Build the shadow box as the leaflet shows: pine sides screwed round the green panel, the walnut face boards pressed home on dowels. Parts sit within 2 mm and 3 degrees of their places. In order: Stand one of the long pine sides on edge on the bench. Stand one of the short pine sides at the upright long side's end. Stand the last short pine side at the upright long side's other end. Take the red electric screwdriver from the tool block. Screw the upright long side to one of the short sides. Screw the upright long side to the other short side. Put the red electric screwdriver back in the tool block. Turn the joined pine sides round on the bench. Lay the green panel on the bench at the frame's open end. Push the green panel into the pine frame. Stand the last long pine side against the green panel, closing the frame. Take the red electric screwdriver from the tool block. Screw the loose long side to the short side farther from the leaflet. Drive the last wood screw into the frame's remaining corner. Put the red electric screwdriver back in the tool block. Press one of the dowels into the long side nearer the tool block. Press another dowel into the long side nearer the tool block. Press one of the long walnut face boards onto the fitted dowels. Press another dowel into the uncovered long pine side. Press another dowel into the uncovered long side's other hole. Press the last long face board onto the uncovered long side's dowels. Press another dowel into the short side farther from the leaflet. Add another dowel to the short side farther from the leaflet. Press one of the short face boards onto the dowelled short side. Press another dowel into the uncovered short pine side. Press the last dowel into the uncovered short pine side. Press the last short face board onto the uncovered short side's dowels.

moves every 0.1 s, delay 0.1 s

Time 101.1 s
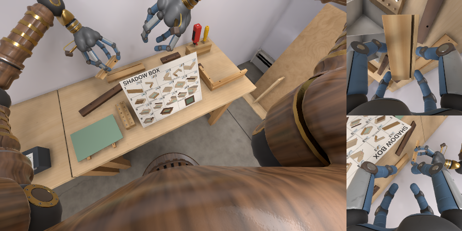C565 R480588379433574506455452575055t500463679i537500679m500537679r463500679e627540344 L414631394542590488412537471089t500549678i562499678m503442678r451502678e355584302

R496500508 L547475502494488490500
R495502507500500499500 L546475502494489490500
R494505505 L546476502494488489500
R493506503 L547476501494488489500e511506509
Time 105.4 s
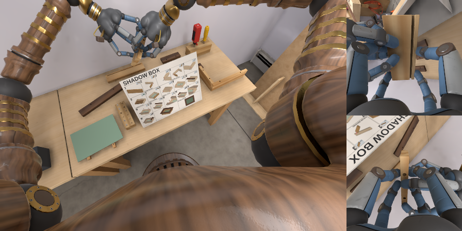C565 R463606385434575506453453575029t500477680i525501680m501525680r477500679e610545357 L456609397570571494443550435089t500550678i562499678m503441678r450502678e364589310

Rt500514492i478499488m499481489r518501489
Ri480497489m497483491r516503491
Rt500512494m496485492r514504493
Ri481494490m495485492 Lt501489496i483512496m487518495
Rr513505493 Lt501489496
Lt501491498i487504498m496514497r512496497
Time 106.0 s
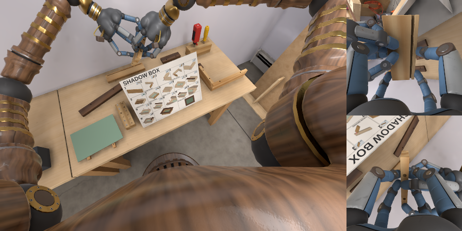C565 R462606385434575505453453575022t500479678i521503678m503521677r481497677e610545357 L456609397570571494444550434089t500549678i562498678m502441678r450502678e364589310

Lt500497499i496503499m497505499r504497499
Ri481492490m494485492r513506493 Lt500501500i500501500m500499500r499500500
Li501501500m500499500
Lt500502500i502502500m499499500r498499500
Ri482491490m493485492r513508493 Lt500503500i502502500m499498500r498499500
Lt500508500i506502500m499494500r492499500
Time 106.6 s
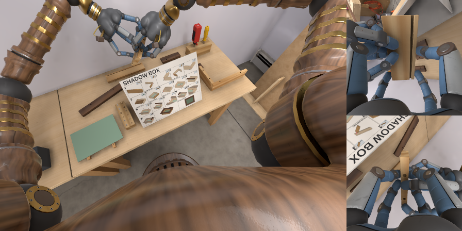C565 R463606385434575505453453575022t500479678i521503678m503521677r481497677e610545357 L456609397570571494443550435093t500551678i563497678m503439678r449503678e364589310

Rt501512493i481490490 Lt500514500i512503500m497488500r485498500
Li514504500m497490500r488498500
Lt500506501i513504500m498496501
Ri481489489m492485492r513509493 L500498498t500502501i511504500m499502501
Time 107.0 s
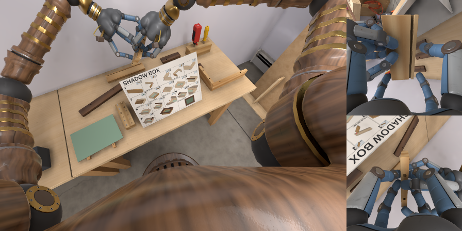C565 R462606385434575506453453575022t500479678i521502678m502521677r481498677e610545357 L456610397570571494443550434116t500564678i570498679m501429678r436501678e364589310

L496495498i509504499m500505500
L491489498i508504499
Rt501512493i481488489r513510493 L483481499i506505499
L475475500
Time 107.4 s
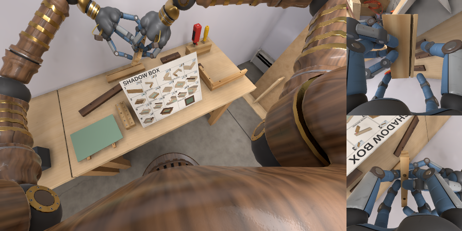C565 R462606385434575506453453575022t500479678i521502678m502521677r481498677e610544357 L455608397570571494444550434115t500566679i576499679m500432679r434500678e364588310

L470470500e494481500
Rt501512493m491485492r513511493 L471470501i501502500e495479501
Rt501512493r513512493 L482480500i494498501
Rt501512494m490485492 L495493499i492497501
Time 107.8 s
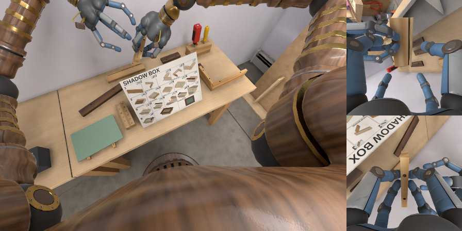C565 R463606386434575506453453575023t500479678i521502678m502521677r481498677e611545357 L442595398570571494444550435114t500566679i580503678m500433679r434500678e360580309

Li491497500
Rt501512494 Li493498500
Rt501512494 Li494499500
Rt501512494m490485492
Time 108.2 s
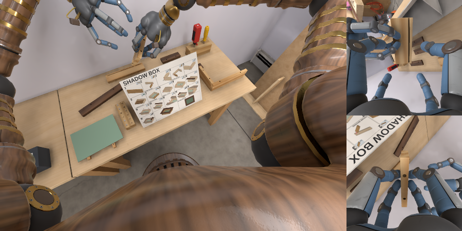C565 R463606386434575505453453575023t500479678i521502678m502521677r480498677e610545357 L441594398570571494443550435114t500566679i570500679m500433679r434500678e360580309

R505499503t501512494
R515499513t501512493
R525499523t502512493m489485491 Li499500500
R534499531t502512493e518516491
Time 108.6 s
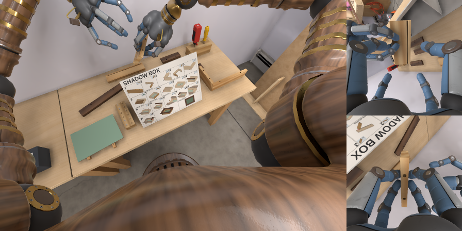C565 R467606390434575506453453575023t500479678i521502678m502521677r480498677e615548355 L442595398570571494443550435114t500566679i567500679m500433679r434500678e361580309

R538499534t502512493e516516491
R539499535500500499500t502512493e514517492
R539499534500499498500t502512494m489485492e510515494
R540499532501499498500t502512494e509511494
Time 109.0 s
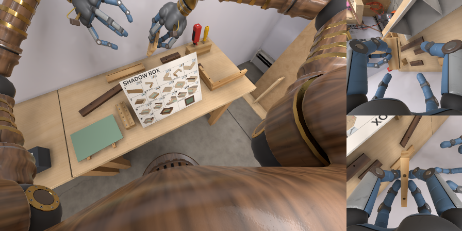C565 R483606405434575505453454575023t500479678i521502678m502521677r480498677e622555351 L441595398570571494443550435114t500566679i567500679m500433679r434500678e360580309

R541499530502498497500t502512493e507506495
R543498528502497495500t502512493m488485491e504501497
R544499526502496493500t502512493e501498499
R545499524502495492500t502512493e498493501
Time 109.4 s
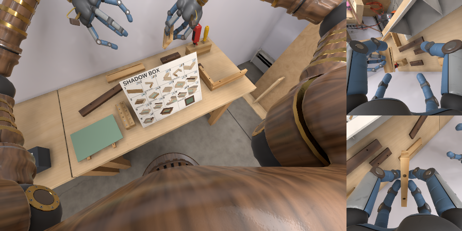C565 R500606417437578504448455573023t500479678i521502678m502521677r480498677e625556348 L441595398570571494443550435114t500566679i567500679m500433679r434500678e360580309

R546498521502494490500t502512493e497492502
R547497518503493489500t502512493r514512492e495489504
R547498517503492488500t502512493e494484503
R548498515503491487500t502512493e493485504
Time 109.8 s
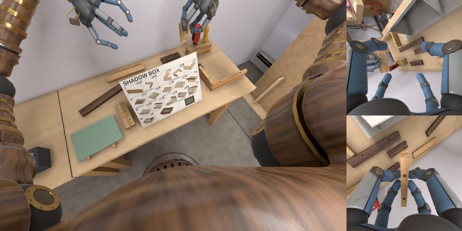C565 R524606428450586500434461564023t500479678i521502678m501521677r480498677e626551347 L441595398570571494443550435114t500566679i567500679m500433679r434500678e360580309

R548497514503491486500t502512493e492483504
R548498514504491486500t502512493e493483503
R548499514504491486500t502512493e492486504
R548498514503492486500t502512493i482488490e491487505
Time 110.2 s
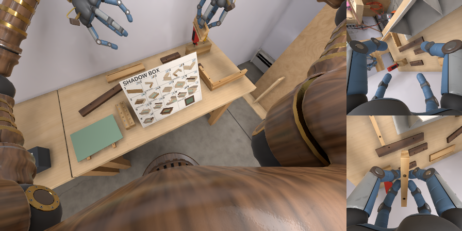C565 R544606434465594499421471554023t500479678i521502678m501521677r480498677e626546346 L441594398570571494443550435114t500566679i567500679m500433679r434500678e360580309

R548500513503492486500t502512493e492489504
R548503512503492486500t502512493e494491502
R548507510503492487500t502512493e497497501
R547513507503493489500t502512493
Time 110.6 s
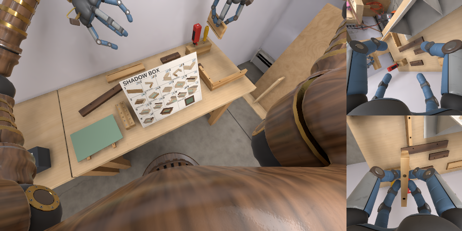C565 R566607440483599499411485542023t500479677i521502678m501521677r480498677e625541346 L441595398570571494443550435114t500566679i567500679m500433679r434500678e360580309

R545520504503494491500t502512494e504505498
R544525502503495492500t502512494e506507497
R540529499502497494500t502512493e508511495
R536535494501499496500t502513493
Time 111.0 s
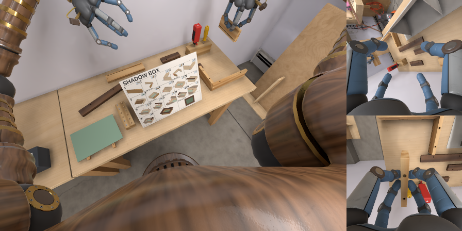C565 R590618443497600501405497532023t500479678i521502678m501521677r480498677e630544342 L441594398570571494443550435114t500566679i567500679m500433679r434500678e360580309

R533538492501499498500t502513493
R530540491t502512493
R528540491t502512493e509523494
R525540491t502512493e507520494
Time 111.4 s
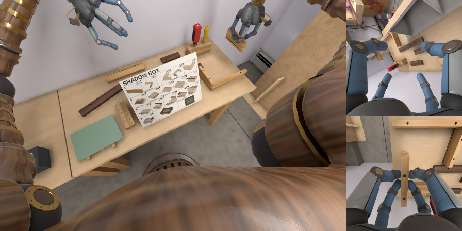C565 R604636440499600502405499531023t500479678i521502678m501521677r480498677e636554338 L441594398570571494443550435114t500566679i567500679m500433679r434500678e360580309

R520539492t502512493e504522497 Le503500503
R514540492t502512493e502524499
R509539493t502512493
R504538494t502512493
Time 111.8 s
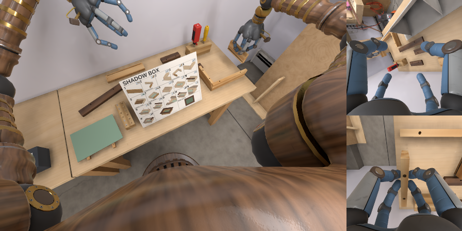C565 R613653437499600502405499531023t500479678i521502678m501521677r480498677e638563335 L441594398570571494443550435114t500566679i567500679m500433679r434500678e360580309

R502533495t502512493
R501527495t502512494e495516505
R500517496t502512494
Rt502512493
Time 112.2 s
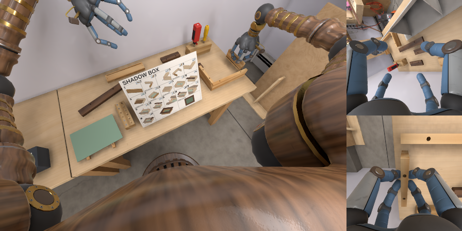C565 R614667435499600502405499531023t500479678i521502678m501521677r480498677e638569335 L441594398570571494443550435114t500566679i567500679m500433679r434500678e360580309

Rt502512493
Rt502512493
Rt502512493
Rt502512493
Rt502512493
R499498499t502512494
Rt502512494
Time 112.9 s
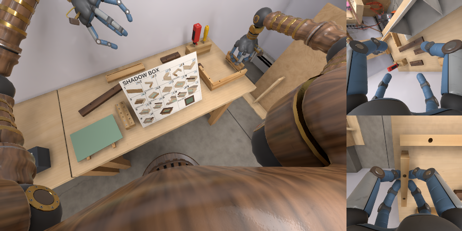C565 R614669435500600502405499531023t500479678i521503678m501521677r480498677e638570335 L441594398570571494443550435114t500566679i567500679m500433679r434500678e360580309

Rt502512493
R499498499t502512493
Rt502512493
Rt502512493
R500499498t502512493
R500500497t502512493
R501501495t502512494
R501502495500499500500t502512494
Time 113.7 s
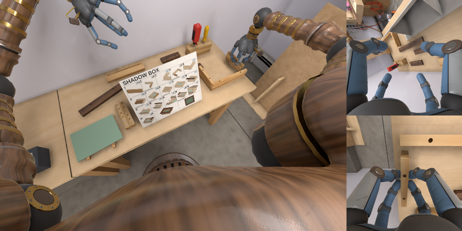C565 R614669435500600502405499531023t500479678i521503678m501521677r480498677e638570335 L441594398570571494443550435114t500566679i567500679m500433679r434500678e360580309

R501502495t502512493
R501502496t502512493
R500501497t502512493
Rt502512493
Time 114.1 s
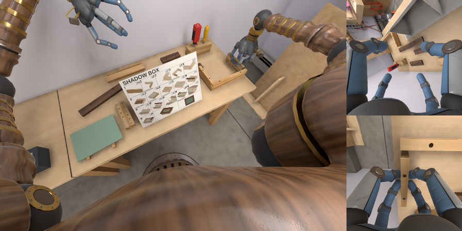C565 R615671433500600502405499530023t500479678i521503678m501521677r480498677e639571333 L441594398570571494443550435114t500566679i567500679m500433679r434500678e360580309

R499499498t502512493
Rt502512493
Rt502512493
R500498499t502512493
Rt502509495i486496493m496488494r511504494
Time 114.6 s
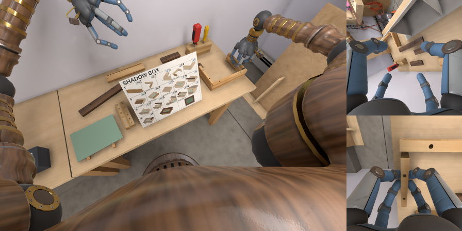C565 R615671433499600502405499530023t500479678i521502678m502521677r480498677e639571333 L441594398570571494443550435114t500566679i567500679m500433679r434500678e360580309

Rt501503498i495497498m497496498r504503498
Rt500499500i500499500m500501500r499500500
Rt500499500i501499500r499501500
Rt500498500i502499500m499502500r498501500
Rt500498500i502499500m499502500r497501500
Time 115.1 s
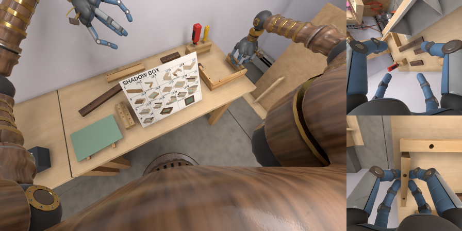C565 R615671433499600502405499530027t500477678i523504679m503523678r479497677e639571333 L441594398570571494443550435114t500566679i567500679m500433679r434500678e360580309

Rt500494500i507498499m499506500r493502500
Rt500491501i511497500m498510501r489503501
Ri509498500m498507501r491502501
Ri504499501m499504501r495501501
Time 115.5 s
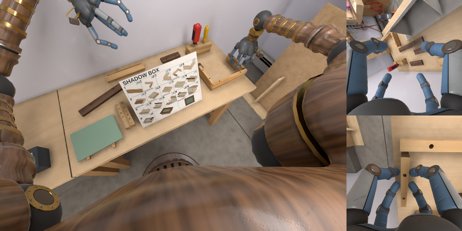C565 R615671433499600502405499530044t500468679i532501678m500531678r469499678e639571333 L441594398570571494443550435114t500566679i567500679m500433679r434500678e360580309

R499498499
R499493499i500499500m500501500
R499485498
R500474498e500487501
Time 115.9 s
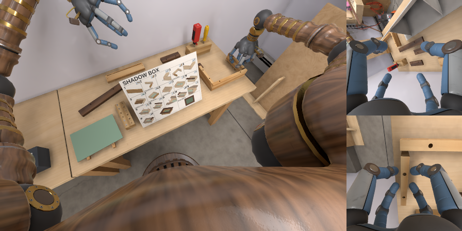C565 R615669433499600502405499530046t500467679i533500679m500533679r467500678e640570333 L441594398570571494443550435114t500566679i567500679m500433679r434500678e360580309

R500465497e501480500
R500458498e501477499
R499459498
R499473498500500500500
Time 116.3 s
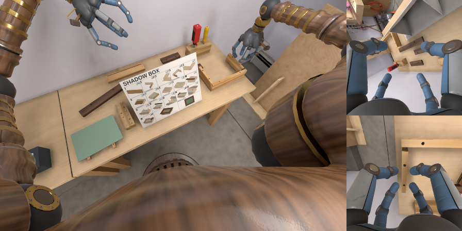C565 R615656433500600503405499530046t500467679i533500679m500533679r467500678e642564332 L441595398570571494443550435114t500566679i567500679m500433679r434500678e360581309

hold
hold
hold
hold
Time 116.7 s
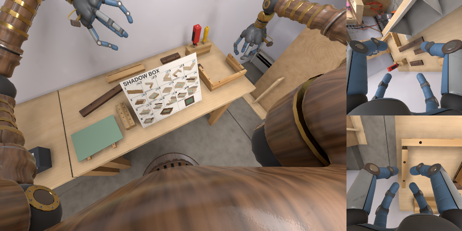C565 R615652432500600502405499530046t500467679i533500679m500533679r467500678e642561331 L441596398570571494443550435114t500566679i567500679m500433679r434500678e360581309

hold
R495497499504497500500t500494500i506500500m500506500r494500500
R490497499507493501500t500489500i511500500m500512500r488500500
R487498499510490501500t500485500i516500500m500516500r484500500
R484498499512489501500t500486499i515500500m500515500r485500500
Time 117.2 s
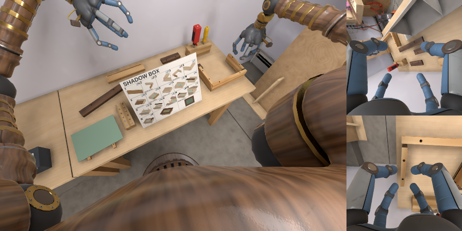C565 R612651433498600509403496523062t500458679i540500679m500541679r460500678e645561327 L441596398570571494443550435114t500566679i567500679m500433679r434500678e360581309

R483497500513488501500t500491499
R483497500514488502500t500496500
R482497500514488502500
R483497500513488501500
